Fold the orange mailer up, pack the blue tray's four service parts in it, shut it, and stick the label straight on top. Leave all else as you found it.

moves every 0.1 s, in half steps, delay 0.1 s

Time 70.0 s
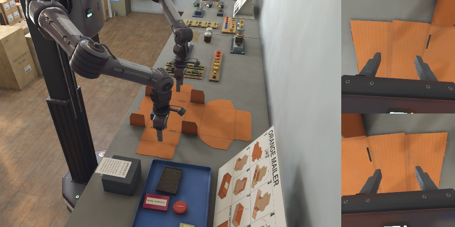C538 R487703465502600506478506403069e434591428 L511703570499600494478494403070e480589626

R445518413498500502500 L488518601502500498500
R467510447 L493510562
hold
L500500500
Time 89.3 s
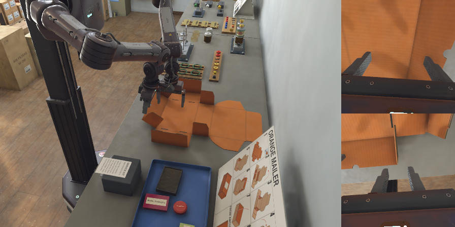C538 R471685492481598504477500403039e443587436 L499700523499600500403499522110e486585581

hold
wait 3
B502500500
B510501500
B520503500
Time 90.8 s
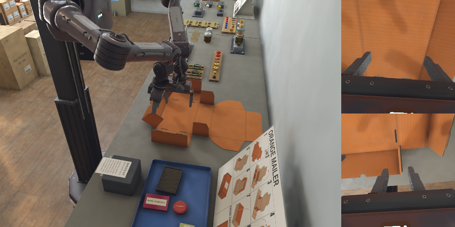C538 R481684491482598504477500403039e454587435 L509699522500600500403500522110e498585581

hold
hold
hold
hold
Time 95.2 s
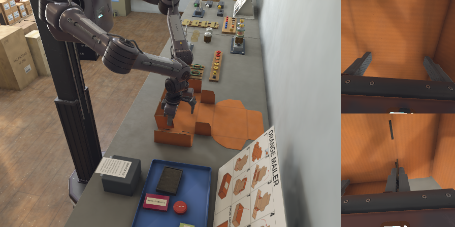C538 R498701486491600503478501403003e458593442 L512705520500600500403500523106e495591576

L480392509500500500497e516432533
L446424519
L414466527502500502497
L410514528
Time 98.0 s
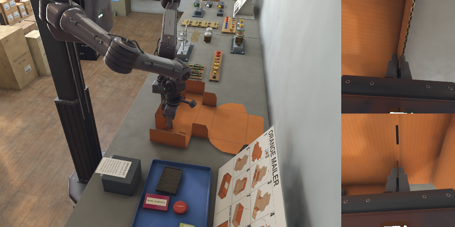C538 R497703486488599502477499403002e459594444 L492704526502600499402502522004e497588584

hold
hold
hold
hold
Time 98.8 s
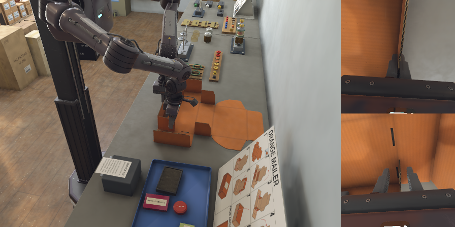C538 R503701485494600502478500402035e458593443 L492705526500600501402500520002e497589584

R599492483496496489500e533492553
R601498484497498491500e533498565
R599504483499500492500e532508579
R574506487e527512578
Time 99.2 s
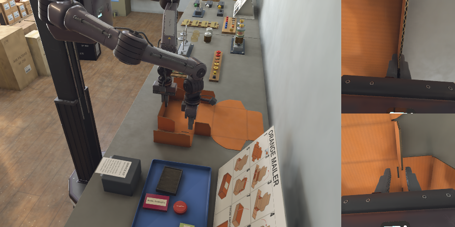C538 R525700481501600500480500402030e465592453 L492705526500600501402499520002e497589583

R546502492499500496500e519510562
R534502494e510512555
R530504493e508518567
R526508492498500498500e506528580
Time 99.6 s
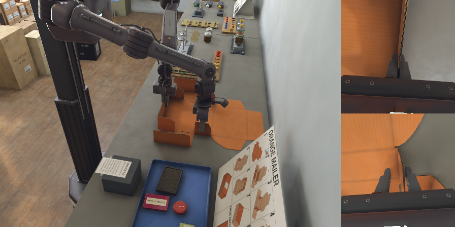C538 R536702479504600500480500402030e469594467 L492705526500600501402499520002e497589583

R527504495e497528585
R520496500e495520560
R510490502e497508526
R496496499500500498500e497504504
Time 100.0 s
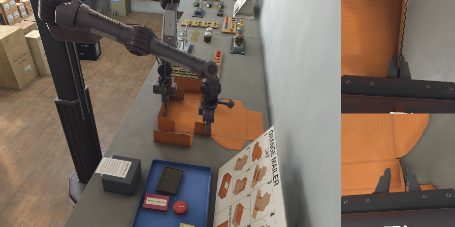C538 R542702479505600499480500402030e469599483 L492705526500600501402499520002e497589583

Re498504500
hold
hold
hold
hold
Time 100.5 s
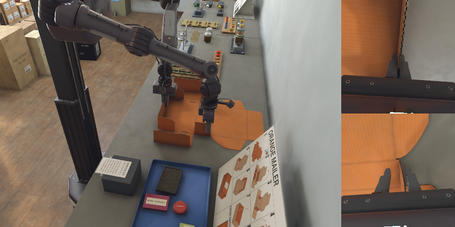C538 R542702479505600499480500402030e469599483 L492705526500600501402499520002e497589583

R494502497500502500497
R493506493e498504498
R493504495e499502496
R494500497500500500497e500500498
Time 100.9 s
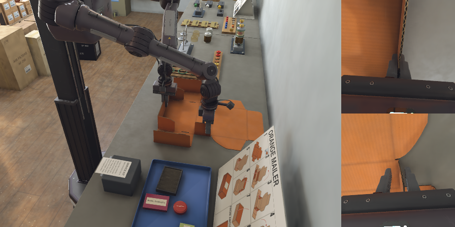C538 R542703478505600499480500402027e469600483 L492705526500600501402499520002e497589583

hold
R494496501500500500497
R494496501
R496498499498500500497
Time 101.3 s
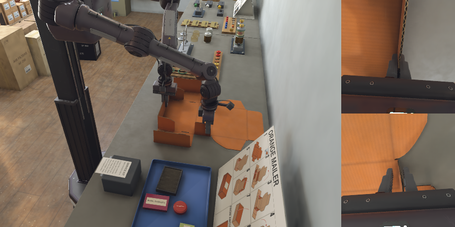C538 R541703478505600499480500402021e469599482 L492705526500600501402499520002e497589583

hold
R494496501500500500497
hold
R494498499500500500497
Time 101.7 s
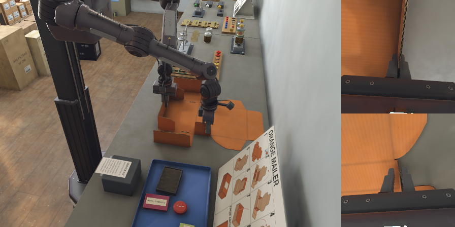C538 R542703477505600499480500402015e469600483 L492705526500600501402499520002e497589583

R496498501
R496498501500500500497
hold
R494496501500500500497
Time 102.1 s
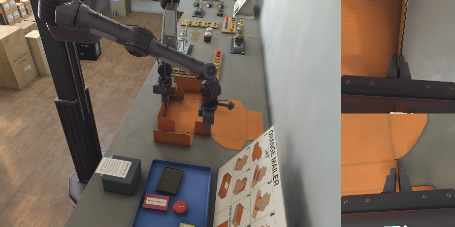C538 R542703477505600499480500402008e469600483 L492705526500600501402499520002e497589583

hold
R494500501
R488508500501502496500
R486508501499502492497e500496453
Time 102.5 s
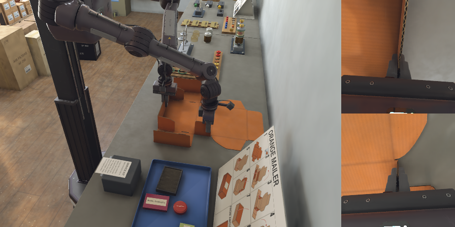C538 R542703477506600499479500402002e469600483 L492705526500600501402499520002e497589583

R486496501499500494500e496500442
R486494501499498496500e494504446
R487494502499498496506e490502452
R487490504499500496500e487502457 L497516504
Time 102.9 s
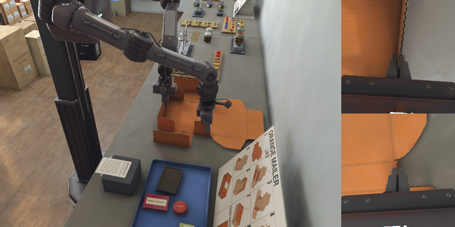C538 R541702477512599497479500402002e468599468 L492705526499600501402499521002e497589584

R481488505497500491500
R473482505497498485500
R462480509499498484500
R448482515501498486500
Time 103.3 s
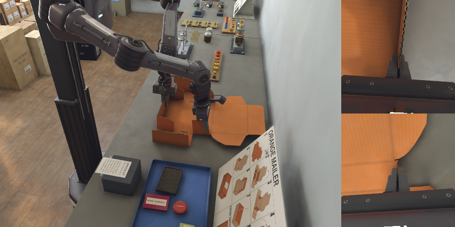C538 R538699477525597493478499402002e461598450 L492705526499600501402499522002e497589584

R439488522500496490506
R433500524499494492500
R433512524498494487500
R433528524499494486500
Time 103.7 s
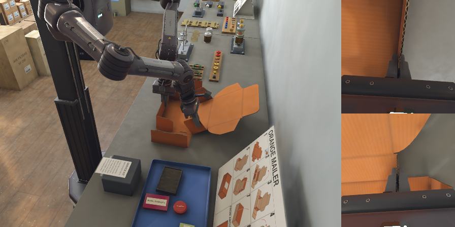C538 R529696479536593491477499403003e454598440 L492705526498600501402498522003e497589584

R437538523497494481500
R450542519496494477500
R463540516494494475500
R473538513496494477500
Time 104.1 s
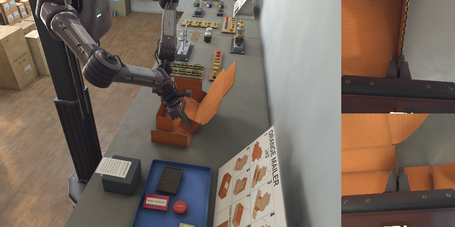C538 R519699481555583487478500403003e446601433 L491705526499600500402499522003e497589584

R480534511495496481500
R486532510498496489500
R492534509500496498500
R497538508e511510516
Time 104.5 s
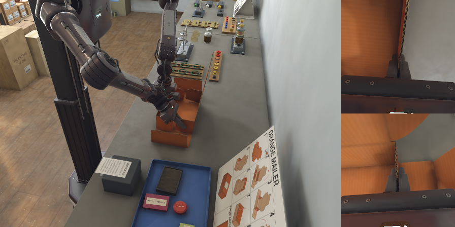C538 R516703482567573485478500402002e445603433 L491705526499600501402499522003e497589584

R499538506
R501530504
hold
R503524505500496500500
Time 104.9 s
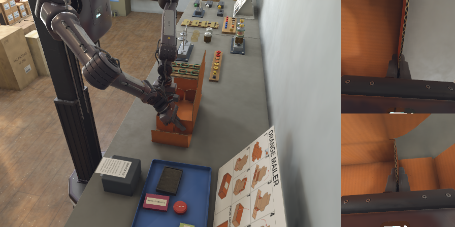C538 R515705482565574485478500402002e445603434 L492705526498600501402498521003e497589584

hold
L502514502500496500522
L498506502500498500500
L493498503500500498538
R504522503 L495492503
L500476502
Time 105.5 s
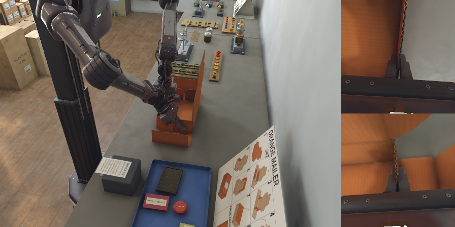C538 R515705483564575486479500402002e445603434 L491705527498600501402498522021e497589584

L506436503498496500500
L515408509498488500540e514442535
L529418521498466500540e510450545
L541442534498448500540
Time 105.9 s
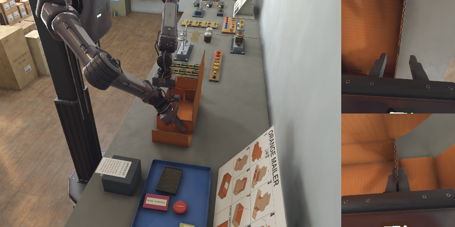C538 R515705483565575486479500402002e446603434 L493690528499600500401499514062e500579591

L547464541496440499540
L545480541496440499529
L545486541498440500500
L544488540498440500500
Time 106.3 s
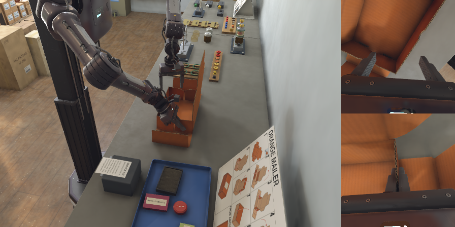C538 R515705483565575486479500402002e445603434 L501683535500600497403500475098e499578602

L543492542498440500500e492498545
L540496546498440502500e490500543
L540498550498440502500e488504543
L537502553499440504500e486506542
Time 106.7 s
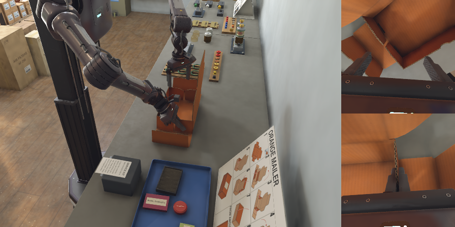C538 R515705483565575486479500402002e445603434 L512680546502600496429498429110e497578615

L537504553499440506500e487504538
L532516548499444506500
L525544533499452504500
L516574515499466504500
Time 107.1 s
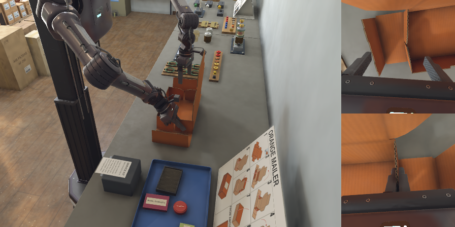C538 R515705483565575486479500402002e445603434 L518682556500600495462496408110e495580620

L506598499500484502500
L501594492
L499554494e500526478
L498516498e502502490
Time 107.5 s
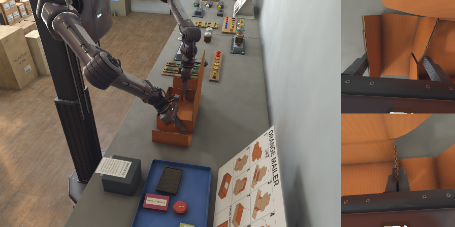C538 R515705483565575486479500402002e445603434 L521701557499600495478495403110e494591616

hold
hold
L502500498
hold
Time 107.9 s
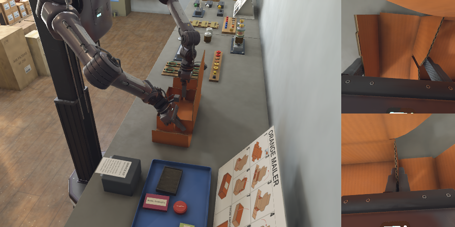C538 R515705483565575486479500402002e446603434 L520703557499600495477495403110e494591615

L502518498500498500500
L502542498
L502544498
L501528496
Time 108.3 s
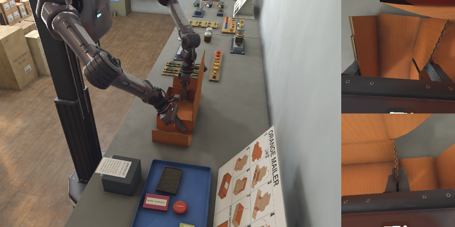C538 R515705483565575486479500402002e445603434 L521709557499600495478495403110e494595612

L497512491
L497504483
L497502483
hold
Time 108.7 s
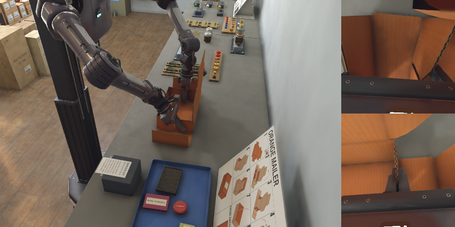C538 R515705483565575486479500402002e446603434 L520711555499600496478496402110e494596610

L498490487496500501500
L498478487
L497466485
L497458483494500501500
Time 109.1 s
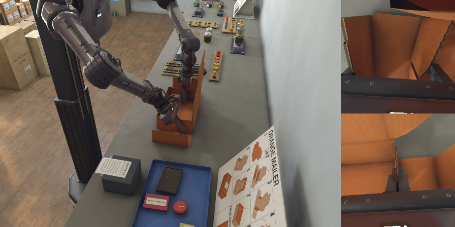C538 R515705483564575486479500402002e445603434 L520708555499600496479496402110e494594611

L496452479483500503500e500474533
L496448479470500507500
L498448477459500505500
L502450476452498497500
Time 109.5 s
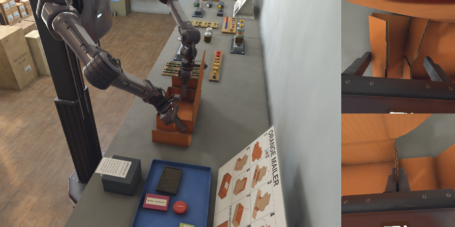C538 R516705483564575486479500402002e445603434 L520698552496598481479481404110e492590623

L507460471453494489500
L513470462458490484500
L517478452458488482500
L520484445457486480500
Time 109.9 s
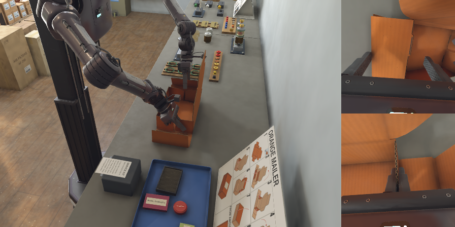C538 R516705482564575485478499403003e445603434 L521690550506588454482455412110e483590637

R498522512501494496506 L522486445450486483500
L523488449445488488500e470532519
R498520524505490497506 L521498453442490494500e477542504
R497520528507488497500 L521508453441494500460e486550489
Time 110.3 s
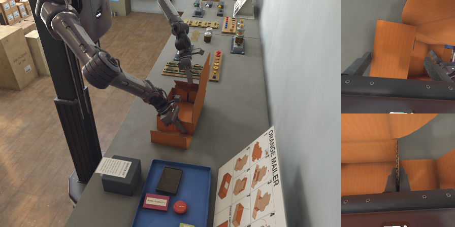C538 R516705479564574480474497403005e445604434 L527685546523572434486436425110e476593643

R501520531509486497506 L510516455453500502500e491552482
R502520535509486497506 L498520453469504503500e500542478
R502520535509486497506
L495516446
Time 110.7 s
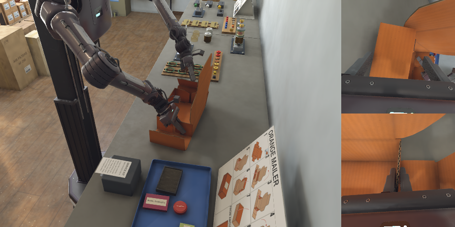C538 R515706479564574480474496404008e445604434 L530684547527560425488425435090e475596644

R501520531509486497506
R501520527507488497506 L507524473486502501483
R499516508501494496506 L506510489500500498500
L499512496519500493487
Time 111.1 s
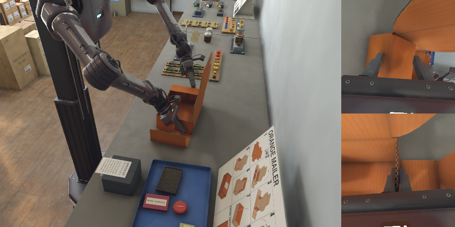C538 R516706481563576485478499403006e445603434 L530688540524556421488421440053e476599640

L497516495532502492500
R496516509501496496506 L495520493536502492491
L497524493540500491500
L495528493547502490490
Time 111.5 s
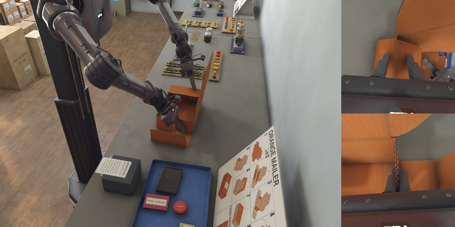C538 R516706482564575485478499402004e446603434 L531691541528572437483439423035e480597637

L497532495548502490491e538498448
L495534493548502492504e540504434
L494536497548500492500e537508428
L499530504547500490500e532510426
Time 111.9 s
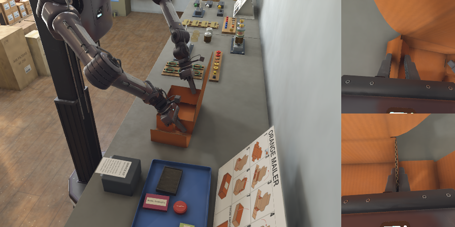C538 R516706482564575485478499402003e446603434 L530696541534586463480468407030e486597629

L503524515540502491500e524510435
L507524528534500492500e516508448
L510522534530500493500
L510524536527500495500
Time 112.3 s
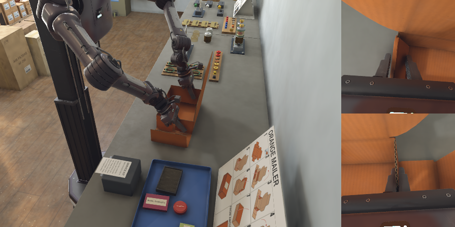C538 R516706482565575486478500402002e446603434 L531701541540591489478498402031e492598615

L508528534521498496500
L507530530514498499500
R494514501498500498500 L504524523511500498500
L502520521511500498500
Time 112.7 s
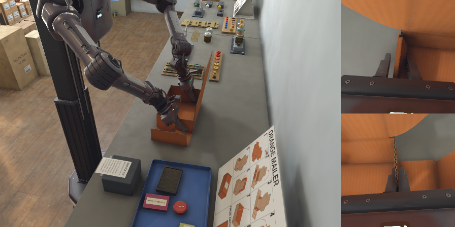C538 R516706483565575487480500402002e446603434 L532706545542591501479511403030e492601608

L503518519511500498500
L503520517
L503528515
L502534513500500498500
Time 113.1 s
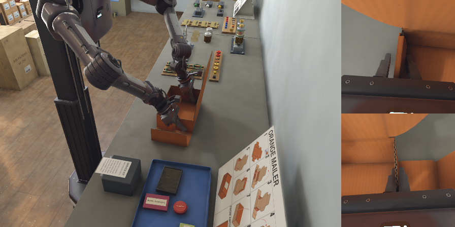C538 R516706483565575487480501402002e446603434 L532707546542590505478515404030e492602606

L502534511496500497500
L502534511496498497500
L504534511
L504532511499500496500
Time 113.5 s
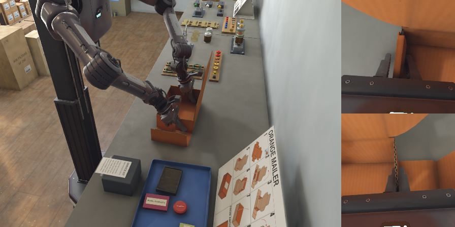C538 R516706483565575487479501402002e446603435 L532708545540591503478512403030e492603607

L504522509
L505508507
R494514501 L505504507499500492500
hold
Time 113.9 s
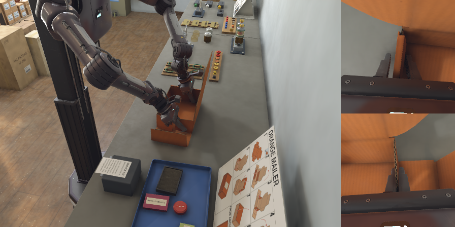C538 R516706483565575487479501402002e446603434 L531708545539592502478512403030e492603607

hold
R494514501498500498505 L501514494488500498496e498498510
R494514501498500498522 L499518486478500500500e496498520
R494506501 L498518487482498499500
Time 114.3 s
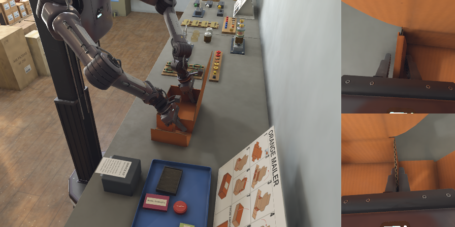C538 R516706483565575487479501402002e446603434 L531708545540592498478508403030e491602609

R494498501500500500537
R493494503 L502516498499498496496
R487488504500500500500 L502516500
R473462505502502513500 L502516500501498494496
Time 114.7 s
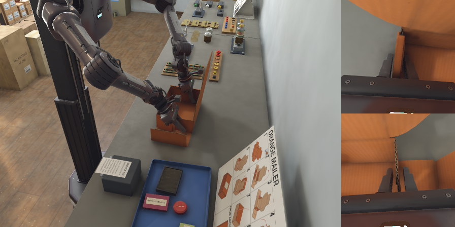C538 R515705483564576487480500402035e445603433 L531708543537592490478499402022e491601612

R458432509505502527540e472480464
R455420502508500534540e475478469 L502516500501498494496
R461422493509500538540e489478482
R467432480510500545540 L500516500501500494496
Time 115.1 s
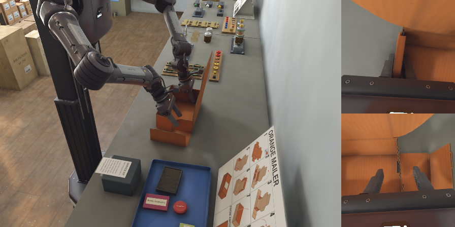C538 R506691484548587491479501402075e439598427 L531708543538592491479499402016e491601612

R480450456515500552530
R486478443516500556500 L500516500501500496496
R489526451516500548500
R493570472510500534500 L500516500501500494505
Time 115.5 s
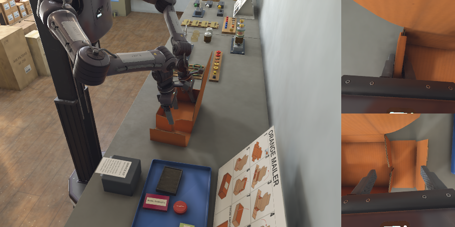C538 R502683475513599501479504402106e442594427 L531708543538592491479499402014e491601612

R497598493505500517500
R501596506e518536534 L500518500501500494505
R499558506
L500518500501500494505
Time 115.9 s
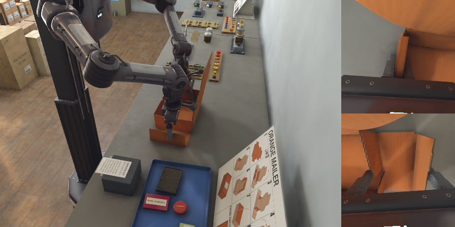C538 R502703474501600505479505402109e446601433 L531708543538592491479499402011e491601612

hold
hold
hold
hold
R502502498
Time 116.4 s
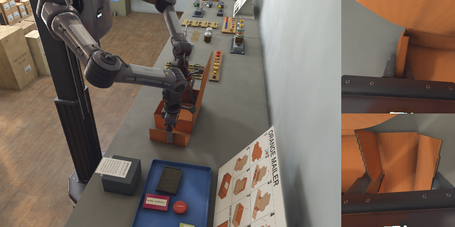C538 R502703474501600505479505402109e446601433 L531708543538592491479499402010e491601612

R503502496
hold
hold
R491524504500508500500
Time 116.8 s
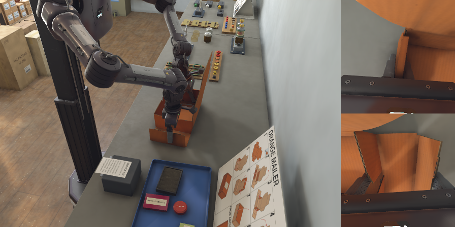C538 R502703474501600505479505402109e446601433 L531708543538592490479499402010e491601612

R482544509500514502500
R486540508500510500500
R499522506
R504510513
